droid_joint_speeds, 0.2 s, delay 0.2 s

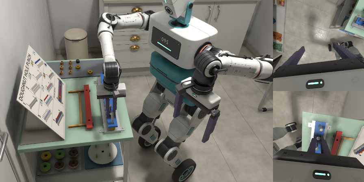R joints 104 -3 -111 67 -68 77 1, 495 48 68, 0 0 -100, 89 -45 0, 17. L joints 148 59 -130 80 114 -108 14, 430 449 300, 0 0 -100, 0 -100 0, 128. Torso joints 298. Base. Camera 998 816 972, -50 -59 -64, -79 61 6

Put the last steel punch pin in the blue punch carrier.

[0.00, 0.00, 0.00, 0.00, 0.00, 0.00, 0.00, 0.77, 0.00, 0.00, 0.00, 0.00, 0.00, 0.00, 0.00, 0.00, 0.000, 0.000, 0.000, 0.00]
